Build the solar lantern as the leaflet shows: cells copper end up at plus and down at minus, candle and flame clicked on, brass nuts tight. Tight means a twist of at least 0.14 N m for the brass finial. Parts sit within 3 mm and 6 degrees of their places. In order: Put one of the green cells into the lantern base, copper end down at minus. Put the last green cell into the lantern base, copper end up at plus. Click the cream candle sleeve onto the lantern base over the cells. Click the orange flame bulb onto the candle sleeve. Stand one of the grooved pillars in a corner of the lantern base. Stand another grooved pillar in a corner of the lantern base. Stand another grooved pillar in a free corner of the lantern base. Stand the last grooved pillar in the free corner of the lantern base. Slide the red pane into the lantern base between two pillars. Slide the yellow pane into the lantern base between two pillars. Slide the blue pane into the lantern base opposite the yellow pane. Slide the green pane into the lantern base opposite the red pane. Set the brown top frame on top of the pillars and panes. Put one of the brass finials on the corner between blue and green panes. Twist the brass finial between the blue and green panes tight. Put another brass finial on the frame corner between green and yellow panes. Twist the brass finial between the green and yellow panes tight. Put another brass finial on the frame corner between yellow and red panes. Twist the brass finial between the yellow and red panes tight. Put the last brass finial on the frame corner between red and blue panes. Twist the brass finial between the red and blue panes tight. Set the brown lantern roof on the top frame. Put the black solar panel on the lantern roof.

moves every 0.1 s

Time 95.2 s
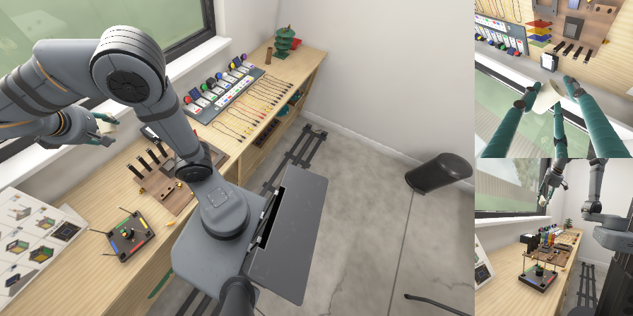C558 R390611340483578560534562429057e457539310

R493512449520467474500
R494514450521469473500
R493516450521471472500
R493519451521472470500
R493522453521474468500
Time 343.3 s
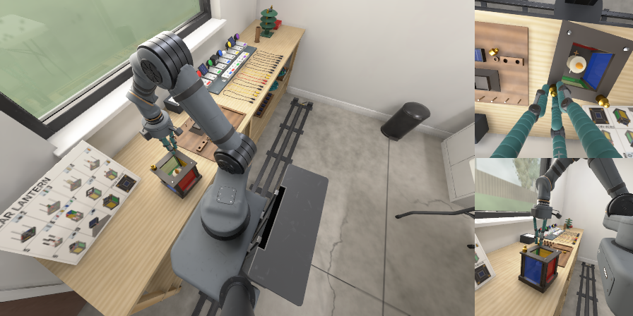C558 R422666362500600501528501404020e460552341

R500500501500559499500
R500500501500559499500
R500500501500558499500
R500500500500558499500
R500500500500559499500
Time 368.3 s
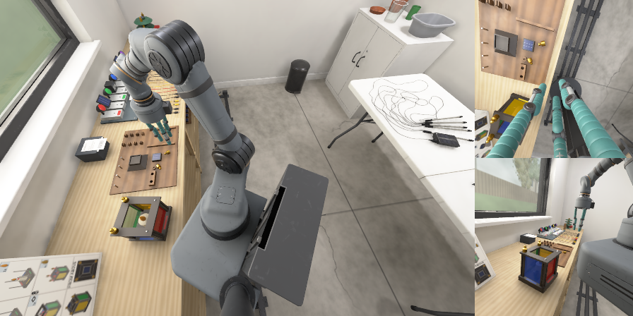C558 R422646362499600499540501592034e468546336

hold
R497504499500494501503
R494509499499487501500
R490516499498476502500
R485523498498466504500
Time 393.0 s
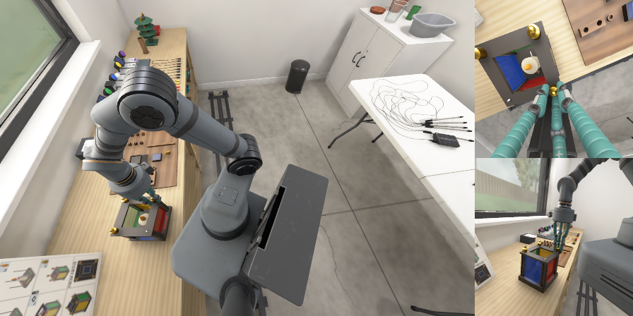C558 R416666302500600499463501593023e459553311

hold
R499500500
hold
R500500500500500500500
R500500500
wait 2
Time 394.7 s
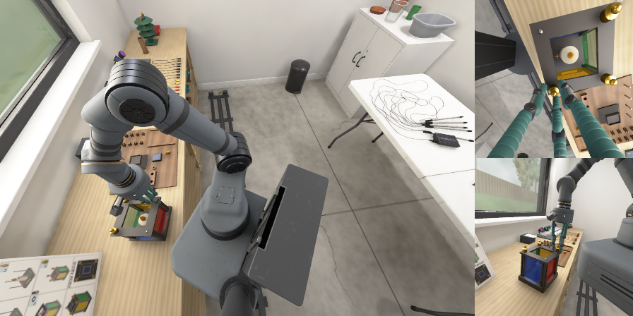C558 R416666302501600501414501449031e455550311

R500499500500443499500
R500500500500443499500
R499500500500442500500
R500500500500443500500e500499500
R501500500500443499500
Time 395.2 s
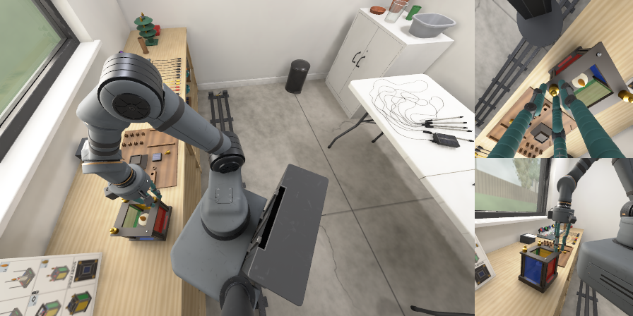C558 R416666302500600501506501400031e454548311

R500500500500442499500
R499500500500442500500
R500500500500443500500
R501500500500443500500
R500500500500442499500
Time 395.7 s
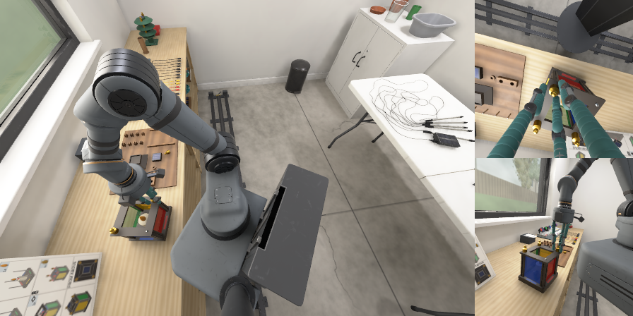C558 R416666302499600500595501469031e453547312

R500500500500442499500
R499500500500443500500e500501500
R500500500500443500500
R501500500500442500500
R500500499500442500500
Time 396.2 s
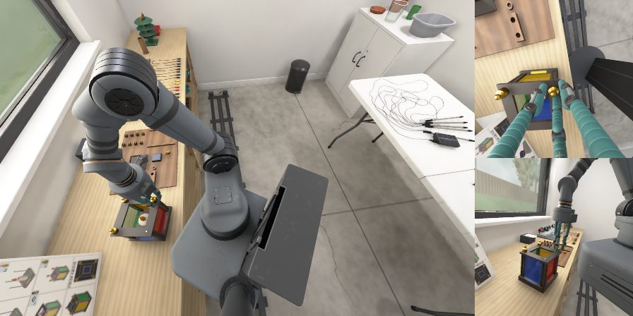C558 R415666302499600500571501570031e451546312

R499500500500447499469
R500500500500467499500
R500500500500488500500
hold
hold
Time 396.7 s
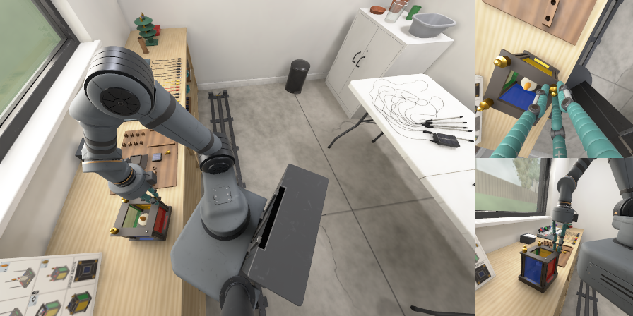C558 R416666302500600499527500596021e451546312

hold
hold
hold
R500500500500504500500
R500500500500524500500
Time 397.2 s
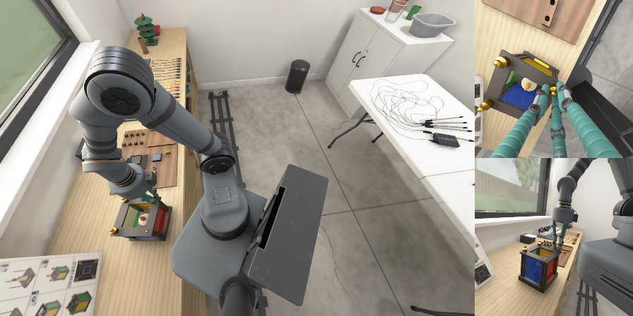C558 R416666302500600499530501595020e451546312

R500500500500546500500
R500500500501556500500e505502500
R500500500501557500500
R500500500500557500500
R500500500501558500500
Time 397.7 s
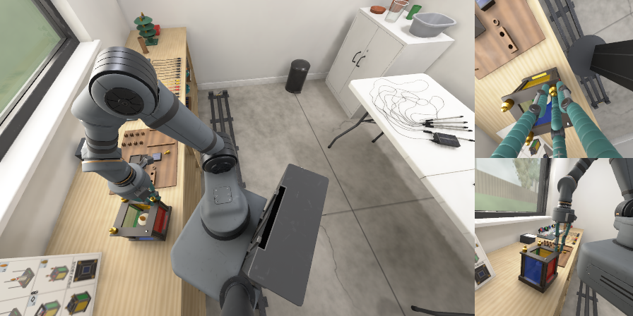C558 R415665302500600500592500538020e452546312

R500500500501558500500
R500500500500558500500
R500500500500558500500e504503500
R500500500501557500500
R500500500501557500500
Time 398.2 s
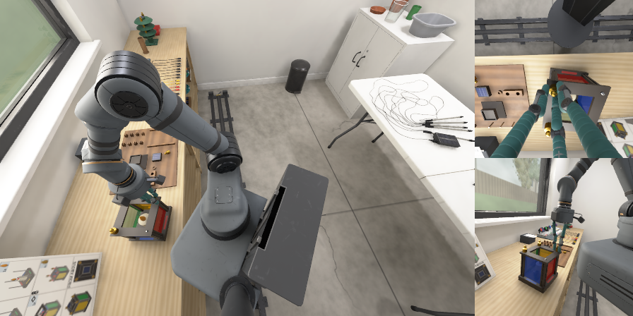C558 R416666302500600500576500435020e453548311

R500500500500558500500
R500500500500558500500
R500500500500558500500
R500500500500558500500e505505500
R500500500500557500500
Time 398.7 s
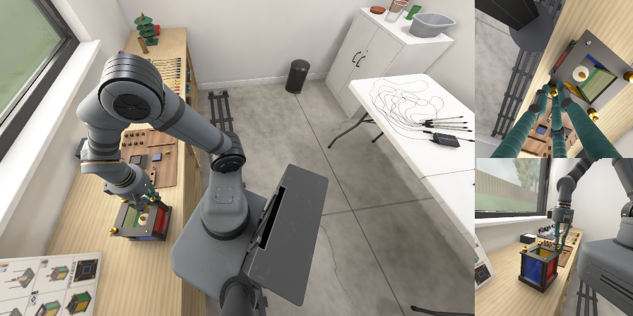C558 R416666302501600501478501402020e455549311

R500500500500557500500
R500500500501558500500
R500500500501558500500
R500500500501557500500
R500500500501557501500
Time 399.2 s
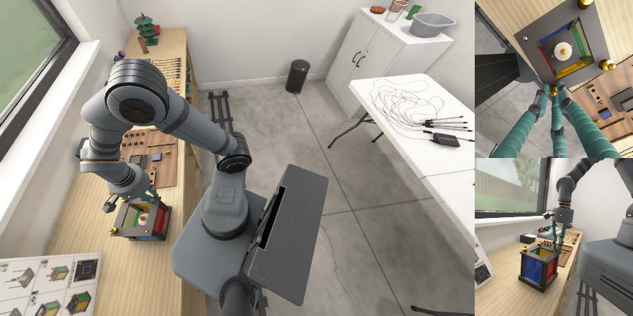C558 R416666302501600500401501485020e455551311

R500500500501558501500e506505498
R500501500501558500500
R500501500501557500500
R500501500501557500500
R500501500501554500511
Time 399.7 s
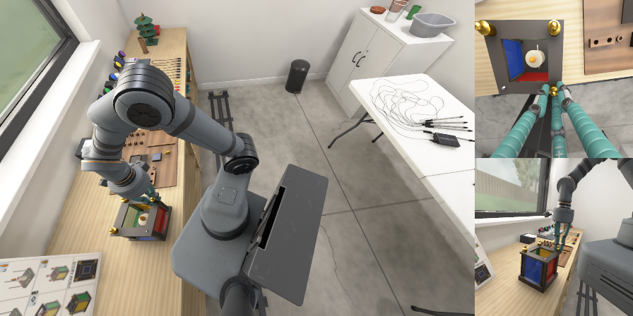C558 R416666302501600499440501580020e458552311

R500501500501534500500
hold
hold
R500499501
R500499501500500500500
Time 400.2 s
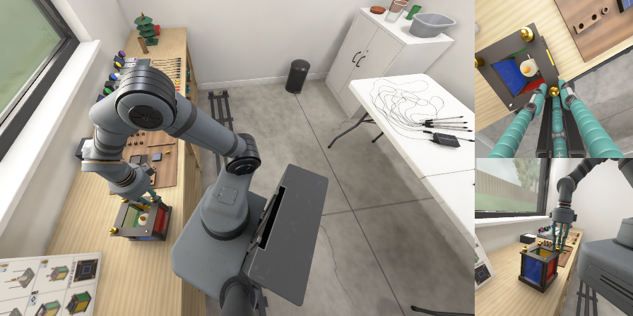C558 R416666302501600499467501594031e459553311

hold
hold
R500500500500476500500
R500500500500451500500e498499500
R500500500500443500500
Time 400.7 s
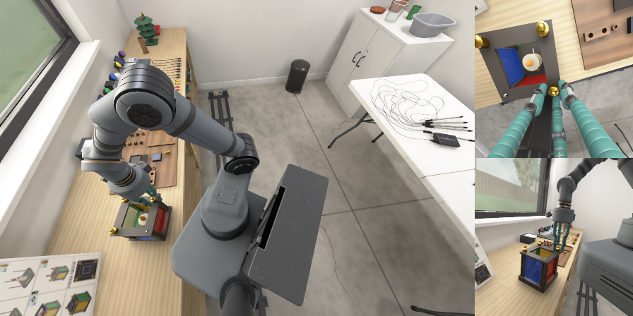C558 R416666302501600500436501577031e458553311

R500500500500443500500
R500500500500442500500
R499500500500442500500
R500500500500443499500
R500500500500443499500
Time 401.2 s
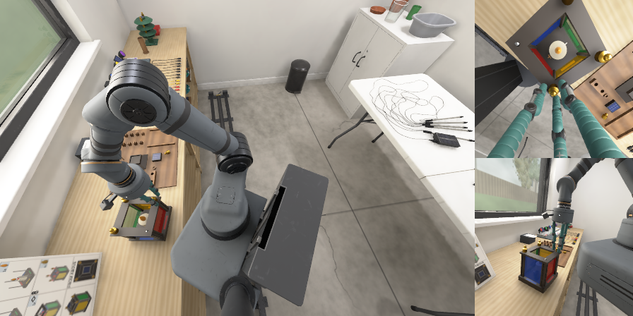C558 R416666302501600501402501479031e456550311

R500500500499442500500
R500500500499442500500
R500500500500443500500e499500499
R500500500500443500500
R501500500500442500500
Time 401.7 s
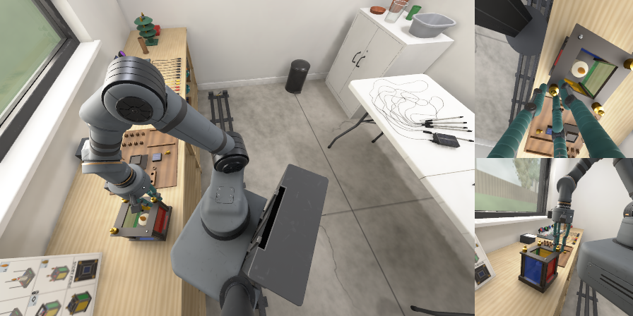C558 R416666302500600501473501404031e454549311

R500500500500442500500
R499501500500443499500
R500500499500443499500
R500500499500443500500
R500500500500442500500
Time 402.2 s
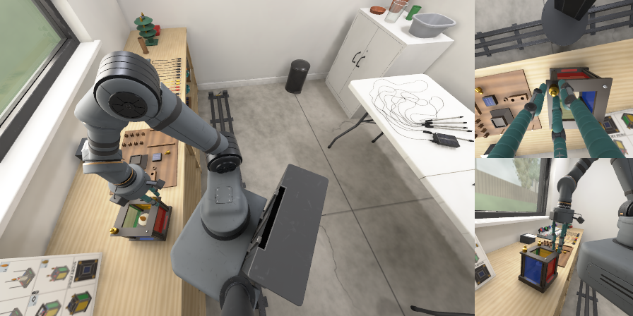C558 R416666302499600500573501431031e453547312

R500500501500442500500e501500501
R500500500500443500500
R501500500500443499500
R500500500500442499500
R499500500500442500500
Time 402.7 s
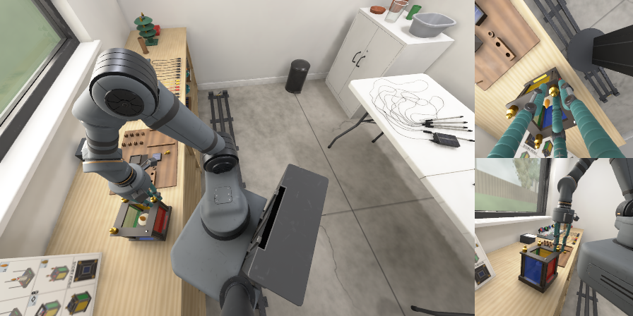C558 R416666302500600500594500533031e452547312

R500500500500443500500
R501500500500443500500
R500500500500446500469
R499500500500466500500
hold
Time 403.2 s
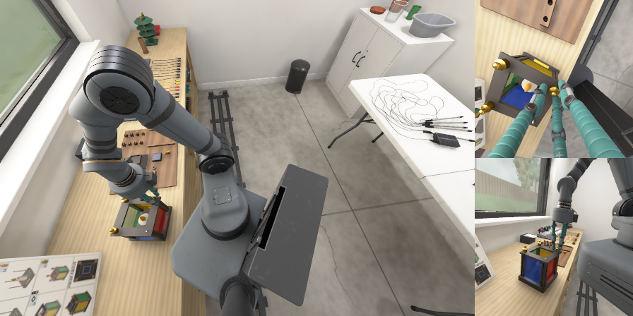C558 R416666302500600499529501596027e451546312

hold
R501500500500500500500
hold
hold
R500500500
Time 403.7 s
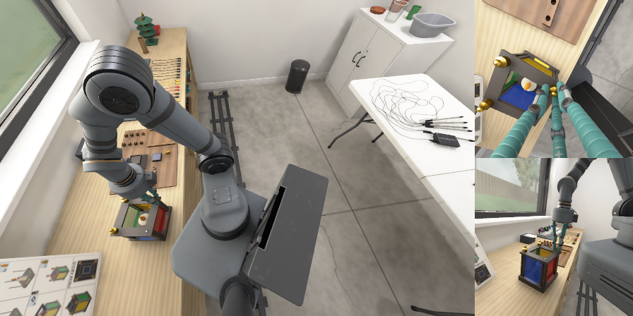C558 R416666302500600499527501596021e451546312

R500500500500504500500
R500500500500524500500
R500500500501546500500e503503499
R500500500501556500500
R500500500501557500500
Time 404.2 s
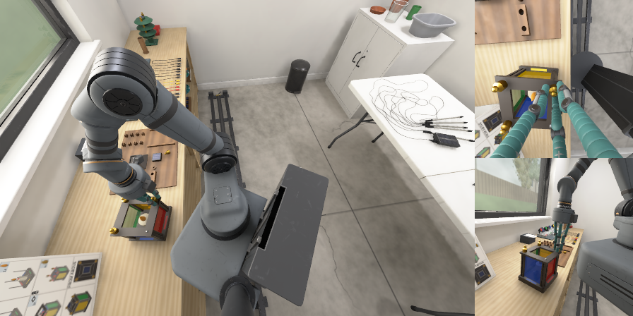C558 R415666302500600499575501566021e451546312

R500500500501557500500
R500500500501558500500
R500500500500558500500
R500500500500558500500
R500500500500558500500e504503500
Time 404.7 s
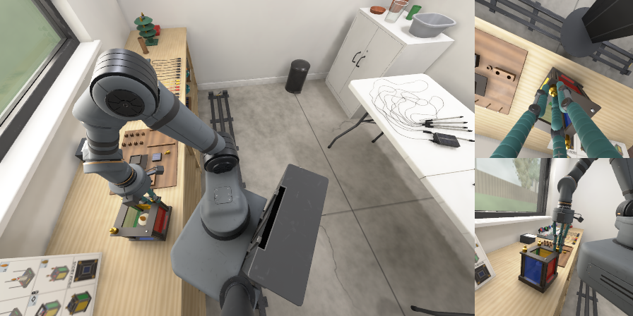C558 R416666302499600500597501474021e452547312

R500501500500558500500
R500501500501557500500
R500501500501557500500
R500501500500558500500
R500501500500558500500e504505500
